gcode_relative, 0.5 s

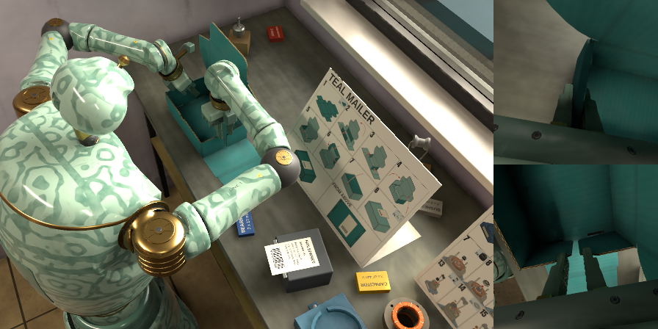R 481 18 77, 0 1 -100, 98 -19 0, 21. L 542 237 42, 46 -9 -88, -20 -98 -1, 10. Base. Camera -88 -685 1116, 41 44 -80, 73 -68 0

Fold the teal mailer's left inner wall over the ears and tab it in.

T1 G91 G1 X0.0 Y0.0 Z0.0 A0.0 B0.0 C0.0 S26.0
T2 G91 G1 X0.1 Y0.1 Z-18.5 A0.0 B0.0 C0.0 S8.3
